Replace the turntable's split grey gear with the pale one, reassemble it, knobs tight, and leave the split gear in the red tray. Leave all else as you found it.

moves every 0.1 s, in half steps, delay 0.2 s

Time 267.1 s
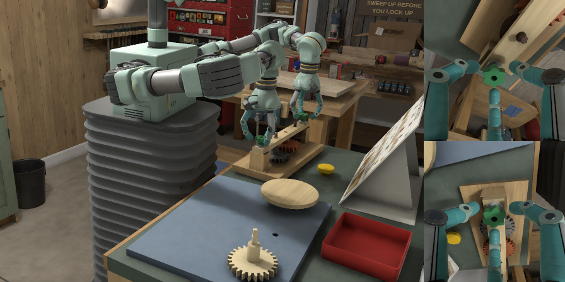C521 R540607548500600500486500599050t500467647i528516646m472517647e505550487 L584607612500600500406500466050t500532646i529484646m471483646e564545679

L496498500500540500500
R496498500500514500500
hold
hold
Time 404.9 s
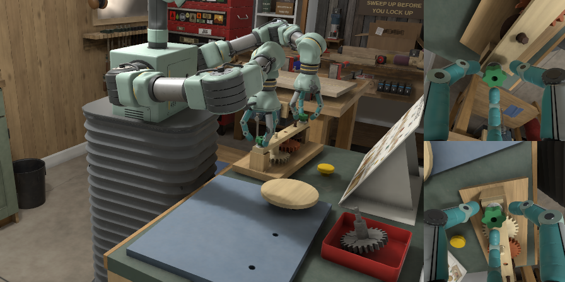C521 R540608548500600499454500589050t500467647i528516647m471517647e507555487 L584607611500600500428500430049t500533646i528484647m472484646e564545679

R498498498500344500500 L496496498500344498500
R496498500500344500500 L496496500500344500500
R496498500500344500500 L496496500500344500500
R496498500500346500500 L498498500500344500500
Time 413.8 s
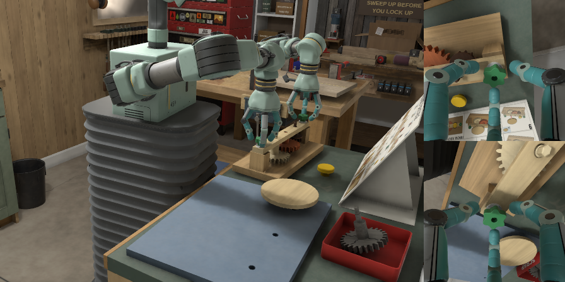C521 R540608548500600500594500465050t500467647i528516647m471517647e502538489 L584608612500600500507500600049t500533646i528483646m472484647e567561679

hold
hold
hold
R496498500500502500500t500504500i496498500m504498500 L498496500500502500500t500497500i497502500m504502500
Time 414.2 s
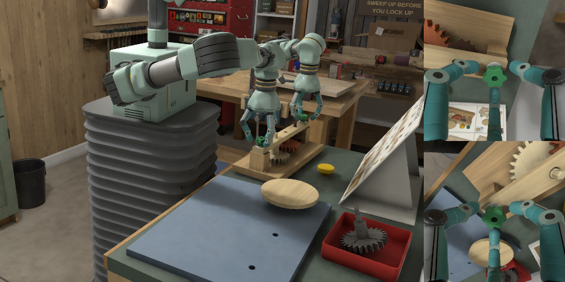C521 R540608548500600500598500482050t500467647i528516647m471517647e502538490 L584608612500600500490500599049t500533646i528483646m472484647e567562679

R496498500500504500500t500512500i489494500m511494500 L498496500500504500500t500489500i491506500m510506500
R496498500500506500500t500512500m511494500 L498496500500506500500t500489500i491506500m510506500
R498498500500514500500t500512500i489493500m511493500 L496498498500514500500t500489500i490506500m511506500
R498498500500552500500t500503499i495497498m505497498 L496498498500552500500t500490500i491505500m505503500
R498498498500596500500t500513494i484490491m516490491 L496498498502596500500t500499500i500499500m502501499
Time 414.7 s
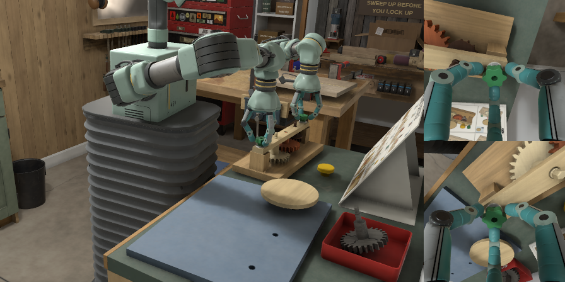C521 R540608548500600500598500480029t500478647i519511647m480512647e502538490 L584608612500600500492500600030t500523646i521488646m480489647e567562679

R498498498500632500500t500524486i471484479m529483479 L498498498502632500500t500489494i487508492m517509490
R498496498500648500500t500530481i465480471m535479471 L498500498500650500500t500478487i474516481m530516479
R496496500500654498500m534480472 L496498498500654500500t500470481i466521472m538521469
R496494500500656498500i466480473 L496496500500656500500i466519473m536520471
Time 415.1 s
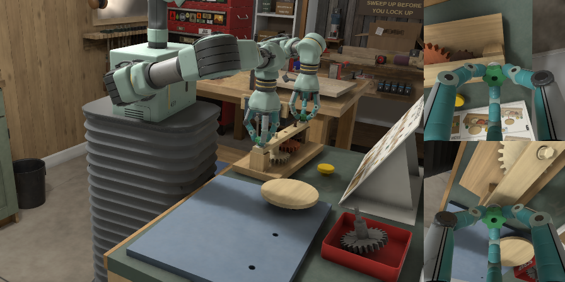C521 R540608548500600500575500434023t500480646i517510646m483510646e503540489 L584608612500600500542500591024t500520646i517490646m482490646e567559679

R496494500500656498500t500528483 L496494500500656500500m535521472
R498494498500656498500 L496494500500656500500
R498494498500656500500 L496494500500656500500
R496494498500656500500e506530494 L496494498500656500500
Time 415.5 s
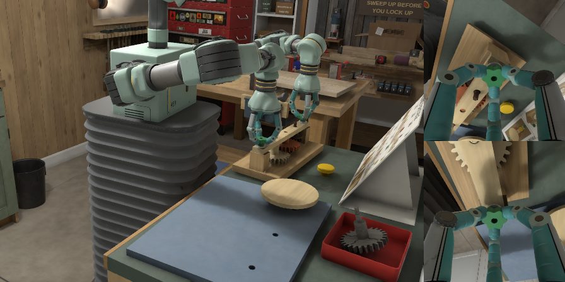C521 R540608548500600500499500400022t500481645i516510646m483510646e504542489 L584608612500600500596500527022t500519645i517491645m484490646e566555679

R496494498500656500500 L496496498500658500500
R496494498500656498500 L496494498500658500500
R496494500500656498500 L496494498500656500500
R496494500500656498500 L496494500500656500500
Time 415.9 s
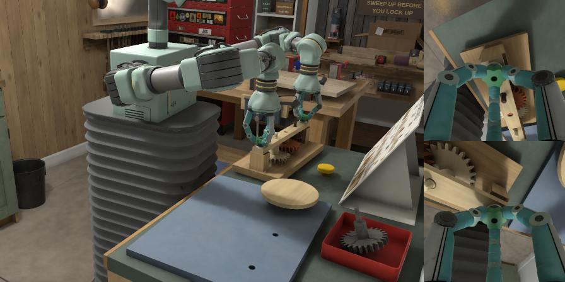C521 R540608548500600500423500436022t500481645i516510646m483510646e504547488 L584608612500600501583501444022t500519645i517490645m484490646e565551679

R496494500500656500500 L496496500498656500500
R496494500500656500500 L496494500498656500500
R496494500500656500500 L496494500500656500500
R496494500500656500500 L496496500500656500500
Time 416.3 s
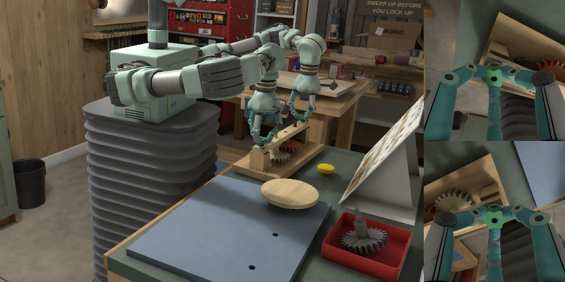C521 R540608548500600500401500517022t500481645i516510646m483510646e505551487 L584608612500600500510500401022t500519645i517490645m484490646e564548679

R496494500500656500500 L496494500500658498500
R496494500500656500500 L496496500500658500500
R496494500500656498500e510540502 L496494498500656500500
R496494500500656498500 L496496498500656500500
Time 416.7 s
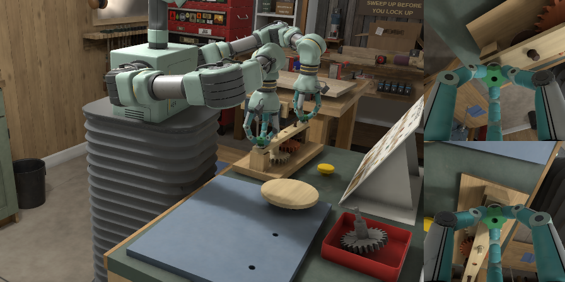C521 R540608548500600500449500586022t500481645i516510646m484510646e507556487 L584608612500600500431500428022t500519645i517490645m484490646e563546679

R496494500500656500500 L496494498500656500500t500477487i472516480m529518478
R496494500500648500500 L496494500500650500500t500481490i476514485m526516483
R496494500500608500500 L496494500500608500500
R496494500500562500500i465481472m532479473 L496496500500562500500t500478487i474517481m531517478
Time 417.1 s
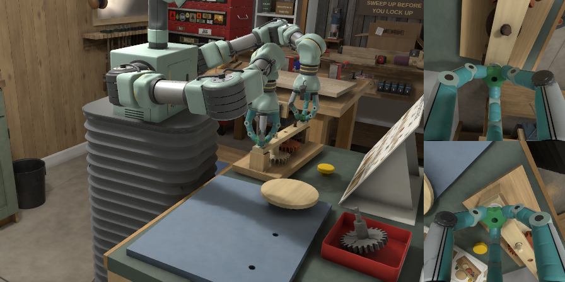C521 R540608548500600500542500591022t500481645i517509646m485511645e508563487 L584608612500600500401500516023t500519645i516489645m482491646e563543679

Lt500474485i472520478m535517474
Ri463482472m530477474 Lt500472483i470522475m539518470
Li471522475
Lm538517471
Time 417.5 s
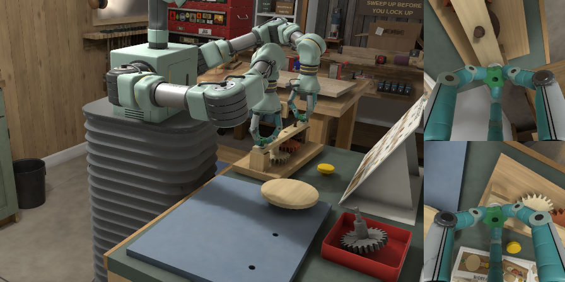C521 R540608548500600500564500577022t500481645i519508646m486512645e509565487 L584608611500600500409500541022t500519645i514489645m481492646e563543678

Rt500515493i479490489m516487490 Lt500485493i484512490m522510489
R496494502500498500500t500501500i499500500m501500500 L498494502500498500500t500501500i499500500m500501500
R496494502500496500500t500499500i501501500m499501500 L498496502500496500500t500501500i501499500m499500500
R496496502500494500500t500498500i502501500m498501500 Lt500502500i502499500m498499500
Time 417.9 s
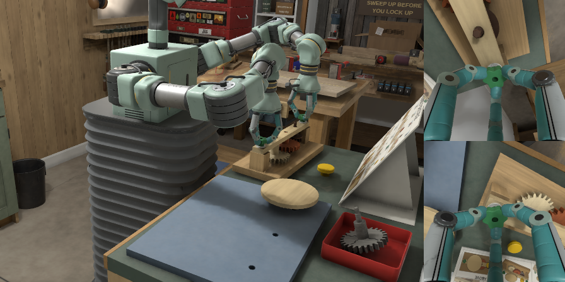C521 R540608548500600500564500576024t500480646i519509647m485512646e509565487 L584608611500600500409500541024t500520646i515489645m480492647e563542678

R496496502500470500500t500497499i502501499m498501499 L498498502500472500500t500503499i503499499m498498499
R496496502500430500500t500492500i506505500m492503500 L498498500500432500500t500508500i508497500m493495500
R496498500500394500500t500488500i508506500m488504500 L498496500500396500500t500512500i512495500m492493500
R496498500500372500500t500491500i506506500m489504500 L498498500500374500500t500508501i510497501m494494500
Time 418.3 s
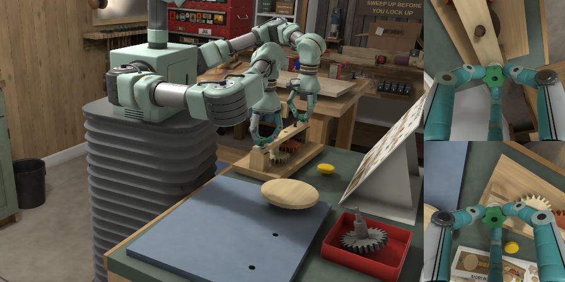C521 R540608548500600500553500585033t500475646i522510646m481514646e508563487 L584608612500600500404500528033t500525646i519487645m477490646e563543678

R496498500500364500500t500496500m494501500 L498498498500364500500i505498501e504508498
R496498500500360500500 L498498498500362500500i502500501
R498498500500382500500 L496496498500384500500m500499500
R498496498500424498500 L496496500500426498500
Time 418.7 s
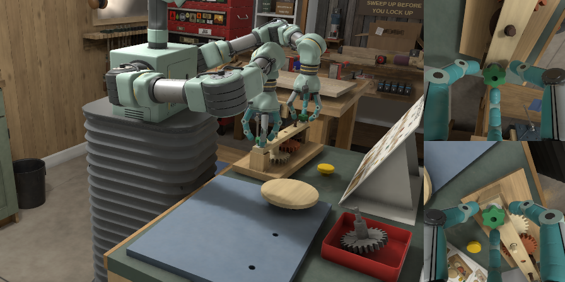C521 R540608548500600500473500596050t500467646i528516646m471517646e507557487 L585608612500600500414500450050t500533646i528483647m471484646e563544679

L496496500500464498500
hold
L498498498500496500500
hold
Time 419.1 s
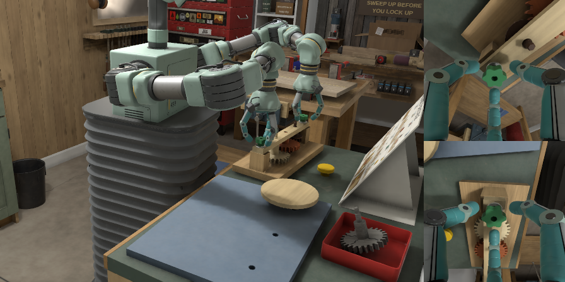C521 R540608548500600500451500587050t500467646i528516646m471517646e506555487 L584608612500600500428500431050t500533647i529483647m471484646e563545679

R496498500500500500500
Rt500503500i497498500m503499500 Lt500496500i496502500m503502500
R496498500500502500500t500511500i490494500m509495500 L496496500500502500500t500488500i490506500m510506500
R498498500500504500500m509495500 L496496500500504500500t500488500i490506500m510506500
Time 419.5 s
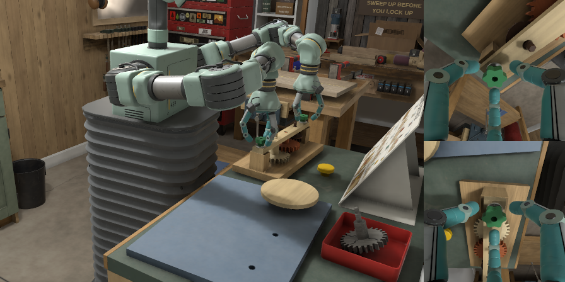C521 R540608548500600500451500587047t500469646i527515646m472516646e506555487 L585608612500600500428500431046t500531647i527484647m473484646e564545679

R498498500500506500500t500511500i490494500m509494500 L496496500500506500500t500488500i489506500m510506500
R498498500500506500500t500510500i491495500m509494500 L496496500500506500500t500497500i498502500m503501500
R496498500500506500500t500499500i498499500m508495500 L498498500500506500500t500491496i489507494m511506494
R496498500500508500500t500510495i486492492m512493494 L498498500500510500500t500480489i475515483m525514484
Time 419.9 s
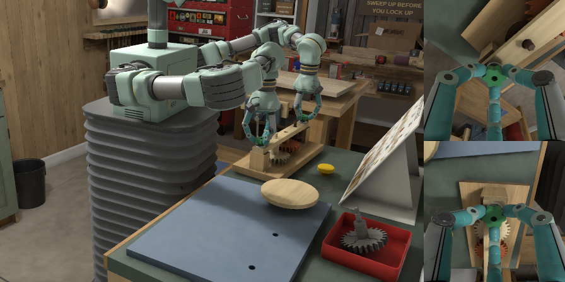C521 R540608548500600500454500589026t500479647i518510647m482510647e507555487 L584608612500600500426500433027t500521647i518489647m481489647e563545679

R496500500500524500500t500522487i472484480m525486482 L498498500500526500500t500471481i465521470m535520471
R496498498500540500500t500527485i468483476m529484477 L498496500500542498500i466520473m534519473
R496496498500552500500t500528483i466483473m530482475 L496494500500556498500i468521473
R496496500500558500500t500528483i464482471m530480474 L496494500500564498500i470522475
